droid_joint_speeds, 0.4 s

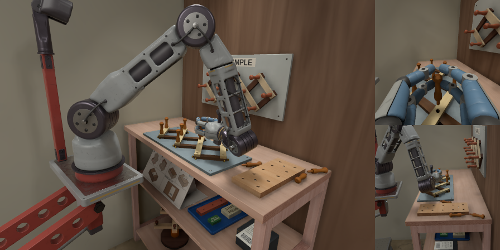R joints 49 45 116 59 100 -73, 689 -127 127, 28 96 0, 96 -28 0, 7, tips 19 -12 146, 18 11 146, -18 12 147, -18 -12 147. Torso joints 375. Base. Camera 18 -700 371, 69 67 -28, 70 -71 2

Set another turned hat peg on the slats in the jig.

[0.00, 0.02, 0.00, 0.00, 0.00, -0.02, 0.95, 0.000, 0.000, 0.000, 0.000, 0.000, 0.000, 0.000, -0.003, 0.000, 0.000, 0.000, 0.000, 0.000, 0.000, 0.000, 0.000]
